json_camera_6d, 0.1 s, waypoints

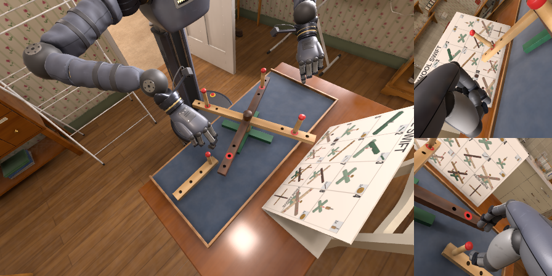R -8 6 583, 23 61 76, 75 39 -53, 42, tips 15 18 125, 24 75 126, 7 75 125, -10 40 66, -22 39 59. L 360 -214 681, 32 75 58, 25 -66 71, 0, tips 21 -44 80, 18 -48 124, 6 -44 75, -10 -40 67, -22 -39 60. Base. Camera 659, -14 -51 -85
{"right": {"position": [-0.008, 0.006, 0.583], "rotation": [0.623, -0.690, 0.368, 0.749, 0.391, -0.535], "gripper": 0.042, "thumb": [0.015, 0.018, 0.125], "index": [0.024, 0.075, 0.126], "middle": [0.007, 0.075, 0.125], "ring": [-0.010, 0.040, 0.066], "little": [-0.022, 0.039, 0.059]}, "left": {"position": [0.360, -0.214, 0.681], "rotation": [-0.912, 0.081, 0.402, 0.253, -0.660, 0.708], "gripper": 0.000, "thumb": [0.021, -0.044, 0.080], "index": [0.018, -0.048, 0.124], "middle": [0.006, -0.044, 0.075], "ring": [-0.010, -0.040, 0.067], "little": [-0.022, -0.039, 0.060]}, "base": [0.000, 0.000, 0.000]}

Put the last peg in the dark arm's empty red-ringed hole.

{"right": {"position": [-0.005, 0.026, 0.594], "rotation": [0.673, -0.671, 0.311, 0.712, 0.475, -0.517], "gripper": 0.042, "thumb": [0.015, 0.018, 0.125], "index": [0.024, 0.075, 0.125], "middle": [0.007, 0.076, 0.126], "ring": [-0.010, 0.040, 0.066], "little": [-0.021, 0.039, 0.059]}, "left": {"position": [0.360, -0.214, 0.681], "rotation": [-0.915, 0.077, 0.396, 0.252, -0.658, 0.710], "gripper": 0.000, "thumb": [0.022, -0.045, 0.081], "index": [0.017, -0.047, 0.124], "middle": [0.006, -0.043, 0.075], "ring": [-0.010, -0.040, 0.066], "little": [-0.022, -0.039, 0.060]}, "base": [0.000, 0.000, 0.000]}
